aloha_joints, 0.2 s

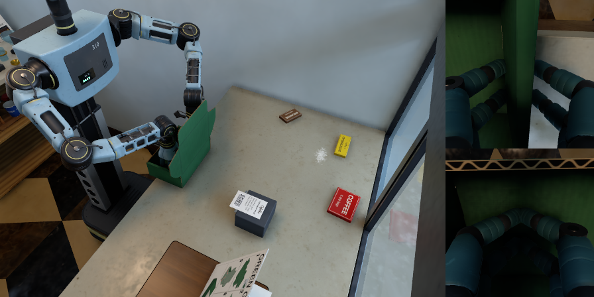R joints 57 20 -82 87 59 -84 -24, 443 -36 17, 1 1 -100, -1 100 1, 0, tips 18 -4 130, 19 6 130, -19 5 131, -19 -4 131. L joints 74 38 -100 96 77 -67 -28, 453 123 29, 0 -9 -100, -1 100 -9, 21, tips 18 17 130, 19 -20 130, -19 -19 130, -19 17 130. Torso joints 793. Base. Camera 1007 -688 1024, -31 61 -73, 89 46 0
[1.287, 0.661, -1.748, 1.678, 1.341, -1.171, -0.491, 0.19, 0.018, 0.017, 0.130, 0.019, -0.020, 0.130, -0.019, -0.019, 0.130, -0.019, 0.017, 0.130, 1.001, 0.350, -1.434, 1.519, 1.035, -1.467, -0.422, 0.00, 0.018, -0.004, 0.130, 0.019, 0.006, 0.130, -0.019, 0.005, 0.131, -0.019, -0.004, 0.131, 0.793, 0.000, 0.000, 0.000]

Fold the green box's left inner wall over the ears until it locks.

[1.286, 0.671, -1.749, 1.676, 1.342, -1.171, -0.504, 0.05, 0.018, 0.010, 0.127, 0.019, 0.000, 0.122, -0.019, -0.002, 0.123, -0.019, 0.001, 0.123, 0.995, 0.344, -1.440, 1.500, 1.033, -1.461, -0.427, 0.00, 0.018, 0.022, 0.114, 0.019, -0.031, 0.102, -0.019, -0.032, 0.101, -0.019, 0.032, 0.101, 0.793, 0.000, 0.000, 0.000]
